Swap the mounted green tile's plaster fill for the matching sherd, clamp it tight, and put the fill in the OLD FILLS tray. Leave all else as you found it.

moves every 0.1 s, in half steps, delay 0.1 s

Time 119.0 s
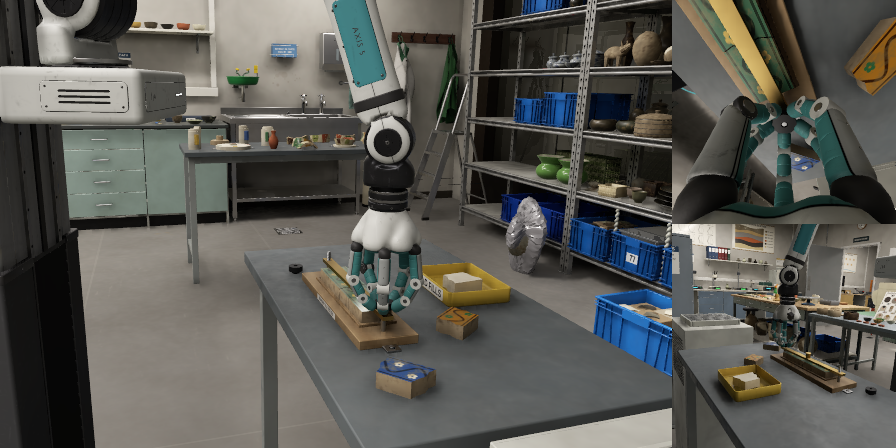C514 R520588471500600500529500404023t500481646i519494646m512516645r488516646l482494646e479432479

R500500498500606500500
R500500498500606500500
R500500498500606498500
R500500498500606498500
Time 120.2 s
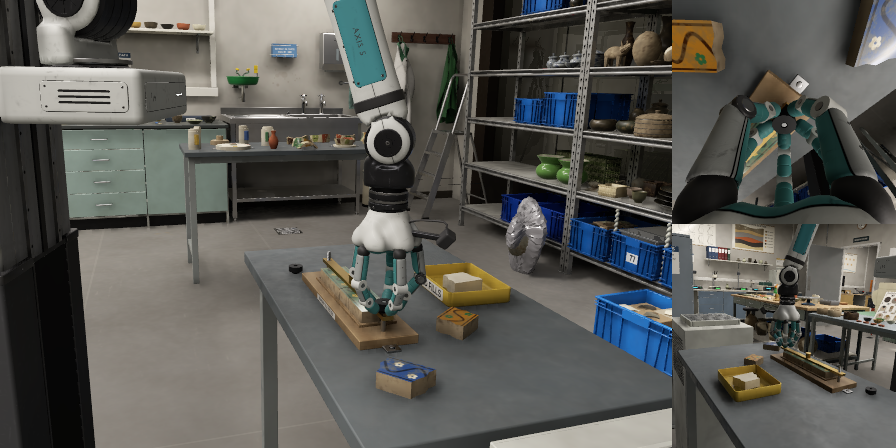C514 R520589471500600500400500498027t500479646i521493646m513518646r487518646l480494646e479433479

R498500498500496500500t500493500i507498500m504505500r496506500l493497500
R498498498500464500500i505499500m503504500r497504500
R498498498500422500500r499501500l497499500
R498498500500400500500
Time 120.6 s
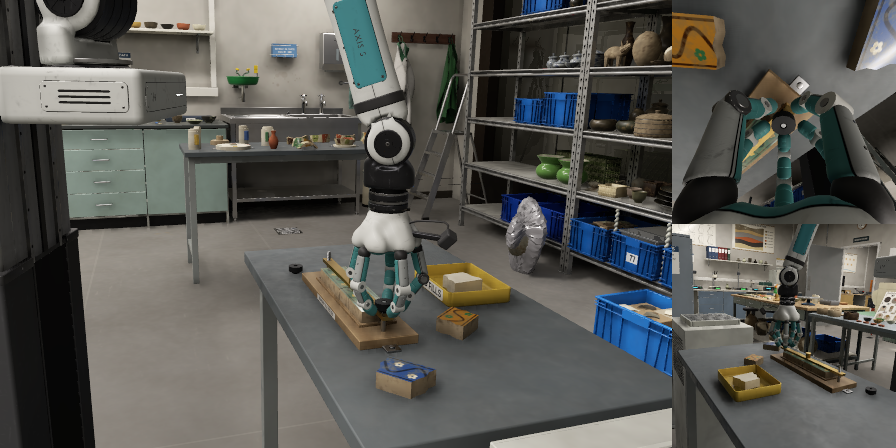C514 R520589470500600500401500487039t500473646i526492646m516522646r484523646l474492646e479433478

R498498500500396500500
R500498500500394500500
R500498498500394500500
R498498498500396500500
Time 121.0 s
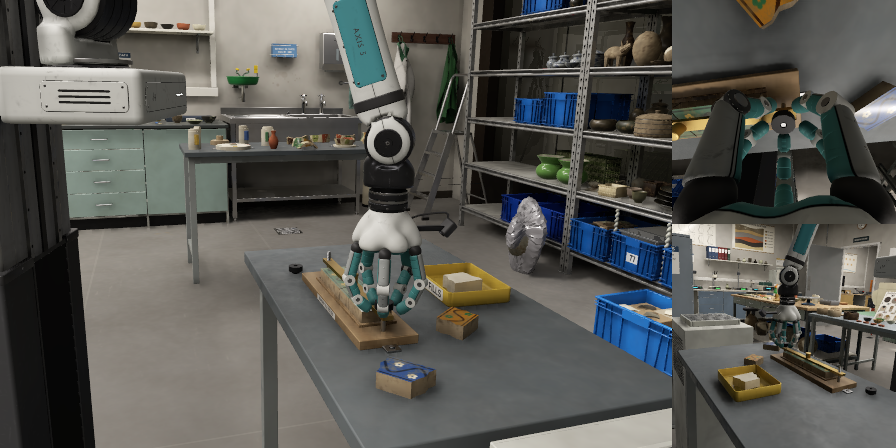C514 R520589470500600499438500421040t500472646i527492646m516523646r484523646l473491646e479433479

R498498498500396500500
R498498500502394500500
R498498500502394500500
R498498498500396500500
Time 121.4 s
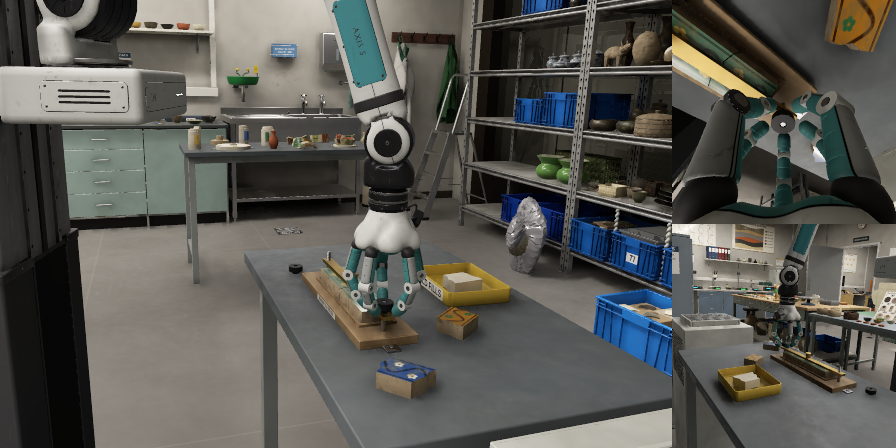C514 R520588470500600500522500403040t500472646i527492646m517523646r484523646l473491646e479432478

R498498498500396500500
R498498500500394500500
R500498500500394500500
R500498500500394500500
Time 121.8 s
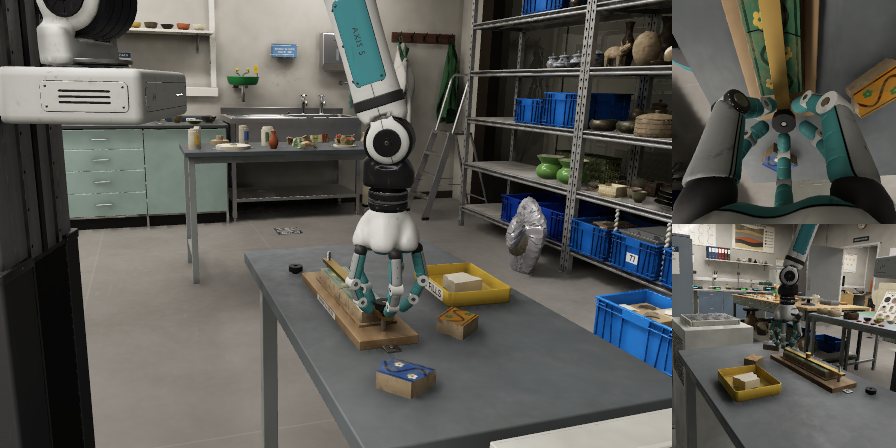C514 R520588470500600500585500448040t500472646i527492646m517523646r484523646l473491646e479432478

R498500498500396500500
R498500498500396500500
R498498498500394500500
R498498500500394500500
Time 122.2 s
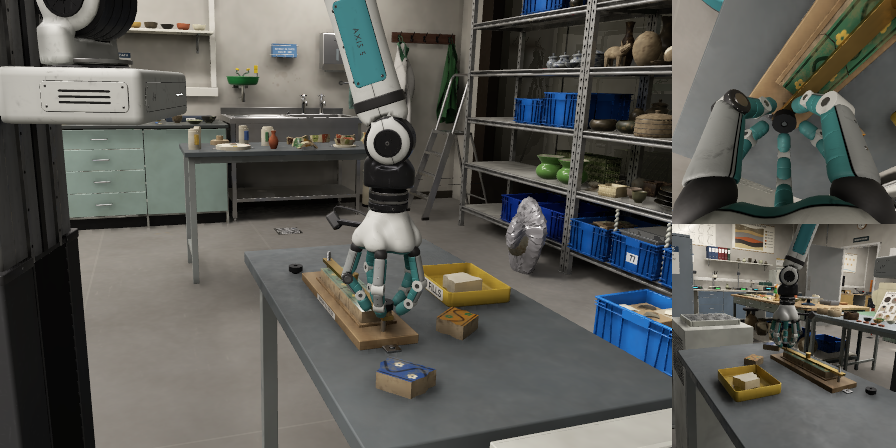C514 R520588470500600500597500524040t500472646i527492646m517523646r484523646l473491646e479433478

R498498500500396500500
R498498500500396500500
R498498498500394500500
R498498498500394500500
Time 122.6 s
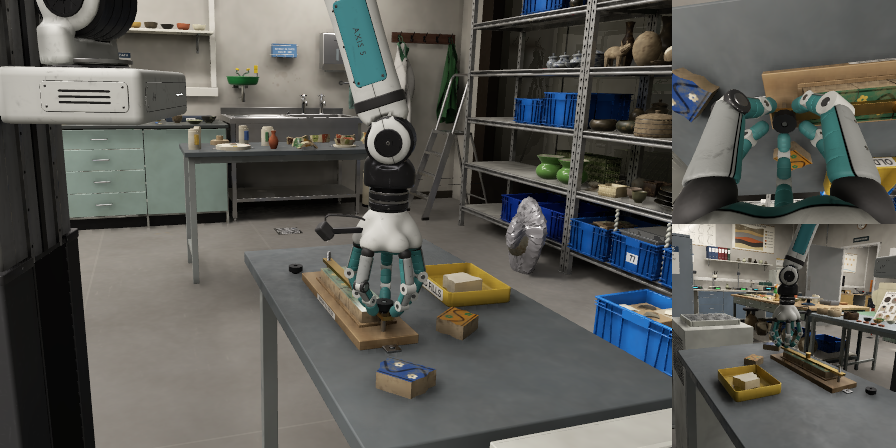C514 R520588470500600500560500580040t500472646i527492646m517523646r484523646l473491646e479433478

R498498500500396500500
R498498500500396500500
R498498500500394500500
R498498498500394500500
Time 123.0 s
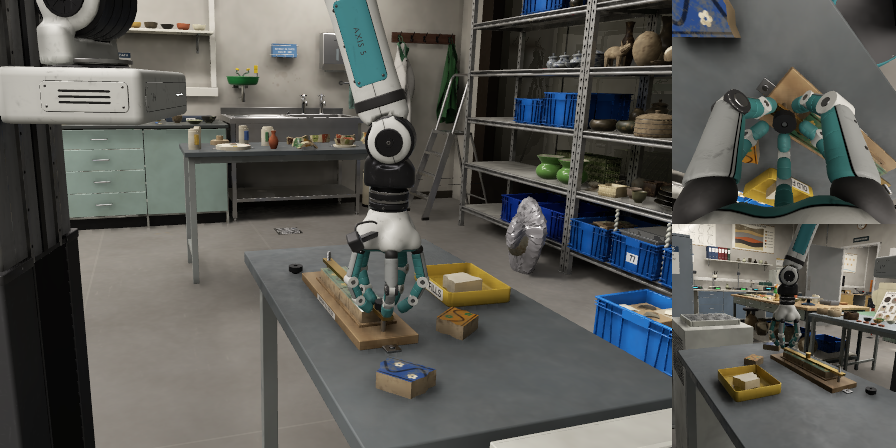C514 R520588470499600500475500597040t500472646i527492646m517523646r484523646l473491646e479432479

R500498498500394500500t500503500i497500500m499498500r501498500l502501500
R500498500500396500500t500506500i494501500m497495500r503495500l506502500
R498498500502416500500t500509500i491502500m495493500r505493500l509503500
R498498498502456500500t500504500i496501500m497497500r503497500l504501500
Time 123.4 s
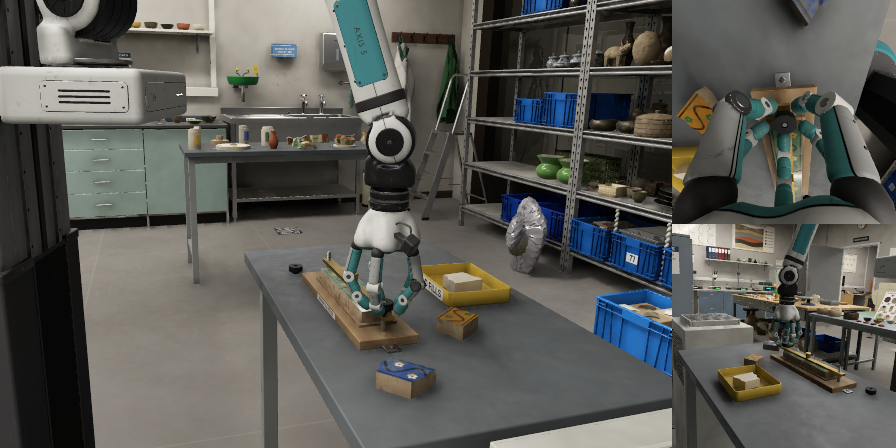C514 R520588470499600499419500558036t500475646i525492646m516521646r484521646l475492646e479432479

R498498498t500504500i496502500m497497500r503496500l505501500
Rt500502499i498501499m499498499r502498499l502501499
Rt500507496i491503495m495491495r506492495l509503495
R498500498500520500500t500511494i485505491m491486491r510487491l515505491
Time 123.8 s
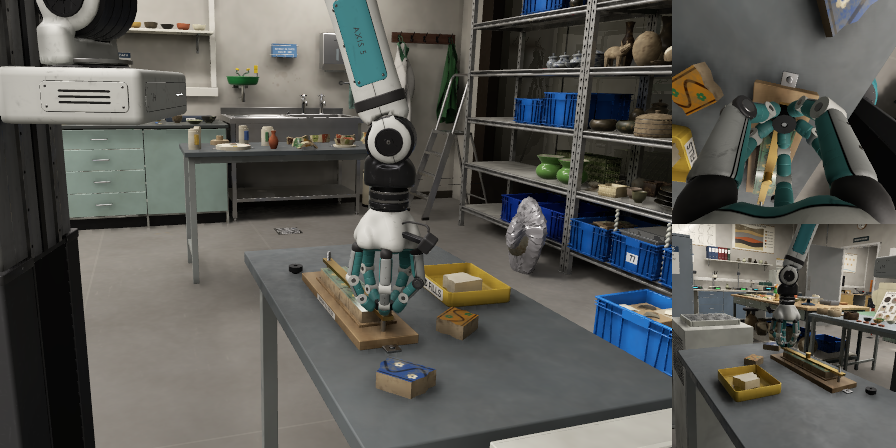C514 R520588470499600500409499541027t500479647i520494646m513518647r487518647l480493647e479432478

R498500498500562500500t500512493i484505491m490485490r511485490l516505491
R498498498500594500500
R498498498500604500500i486506492r509486491
R498496500500604500500l514504492
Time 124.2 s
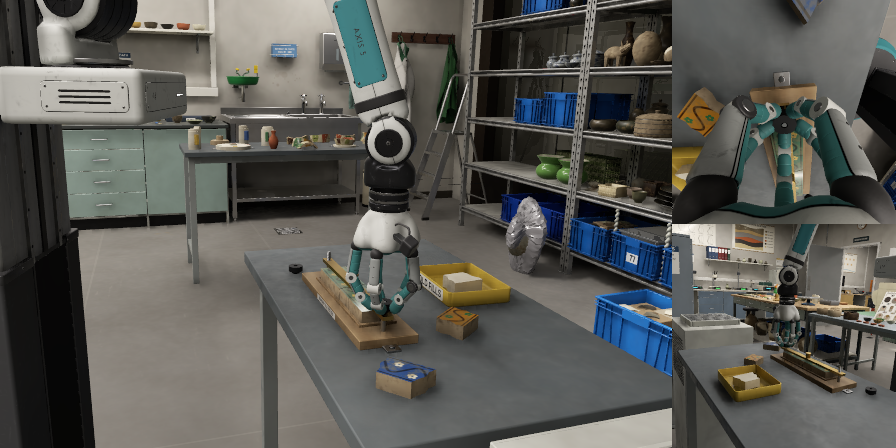C514 R520588470499600500433499574024t500481645i518493645m512517645r489517646l482494645e479433478

R498496500498604500500r508485491
R498498500498606500500
R500498500500606500500
R500496498500606500500
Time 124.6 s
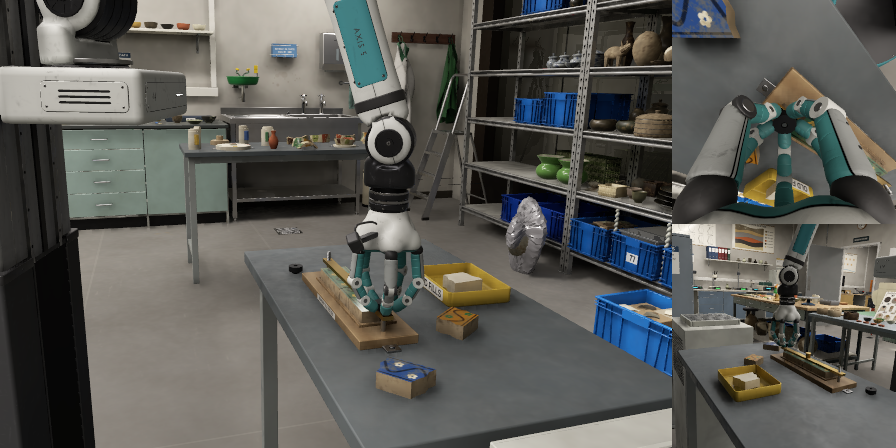C514 R520589470499600500505500600024t500480646i518494645m512517645r489517646l482494645e479433479

R500496498500606500500
R500498500500604498500
R500498500500604498500
R500496498500606500500
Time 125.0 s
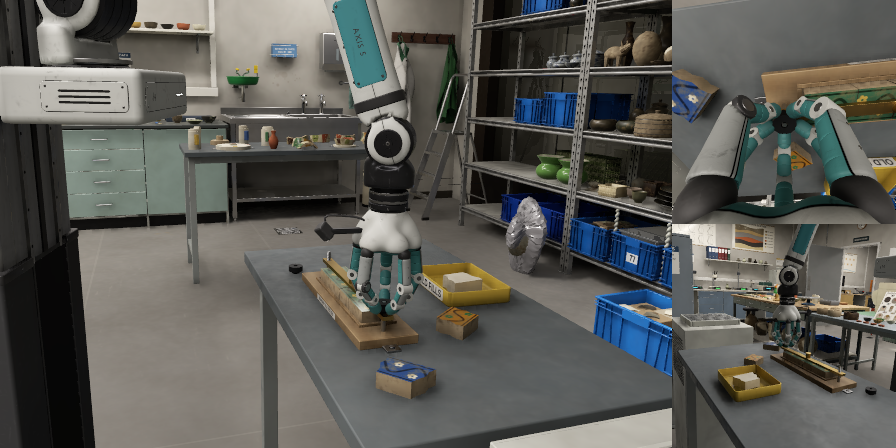C514 R520589470500600500575500567024t500480646i518494645m512516645r489516646l482494645e479433478

R500498498500606500500
R500498498500606500500
R500496498500606498500
R500498498500606498500
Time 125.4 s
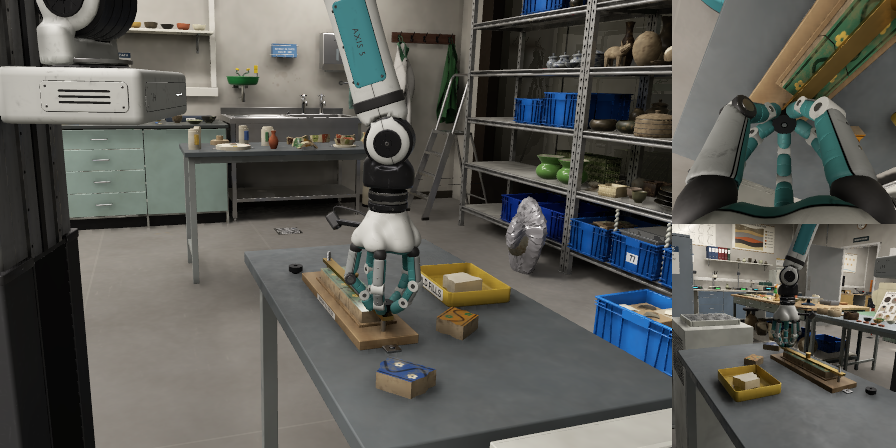C514 R520589471500600500600500493024t500480646i518494645m512516645r489516646l482494645e479433478

R500498498500604500500
R500496498500604500500
R500498498500606500500
R500498498500606498500
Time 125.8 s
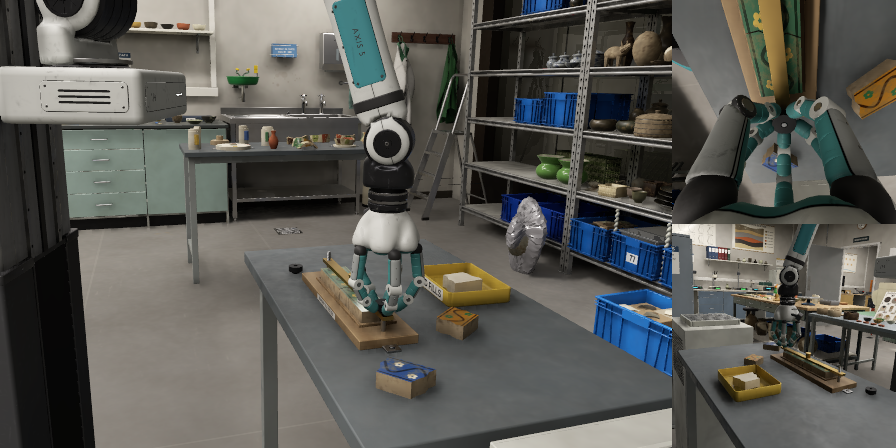C514 R520589471500600500566500425024t500480646i518493645m512516645r489516646l482494645e479433479

R500496498500606498500
R500498498500606500500
R500498498500604500500
R500498498500604500500t500512494i487507492m492486492r507486491l514505493
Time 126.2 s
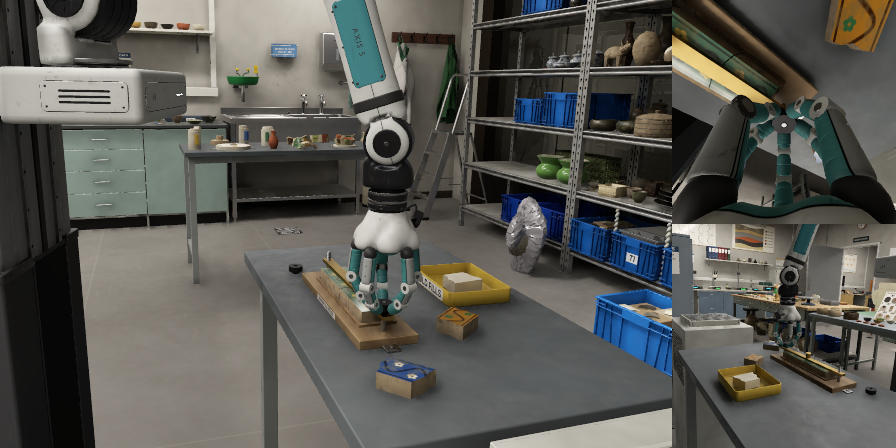C514 R520589471500600500482500402024t500480646i518493645m512516645r488516646l482494645e479433479

R500498498500606500500
R500498498500606500500
R498498498500606498500t500509496i491505495m494490494r506490494l510503495
R498498498500606498500t500502499i497501499m498497499r502497499l503501499
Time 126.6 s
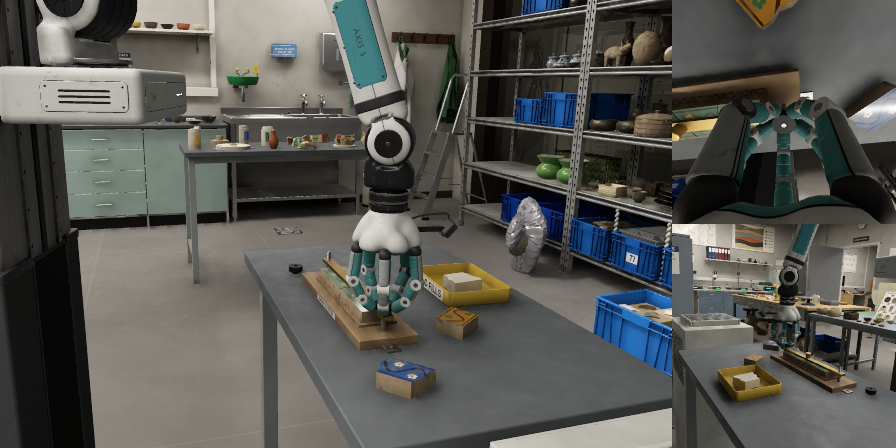C514 R520589471500600500423500436024t500480646i518494645m512516645r488516645l482494646e479433479

R498498498500598500500t500499500i500499500m501500500r500501500l499500500
R500498498500560500500i501500500
R498498498500522500500t500499499m500501499r499500499
Ri501500499m500501499r499500499l500499499
